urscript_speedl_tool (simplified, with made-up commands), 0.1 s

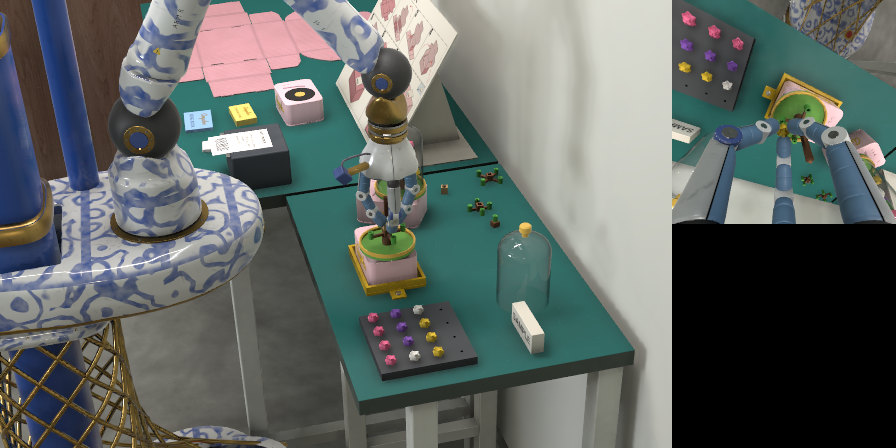R 35 927 1504, -1 100 1, -13 -1 99, 13, tips 0 -15 146, 11 7 146, -13 7 146. Base. Camera 1053, -3 53 85, 100 5 0

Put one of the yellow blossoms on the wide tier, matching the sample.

speedl(in_tool([-0.019, 0.011, 0.019, 0.00, 0.00, 0.00]), a=5)
rq_move(255)
set_thumb([0.000, 0.000, 0.000])
set_index([0.000, 0.000, 0.000])
set_middle([0.000, 0.000, 0.000])
set_base([0.000, 0.000, 0.00])
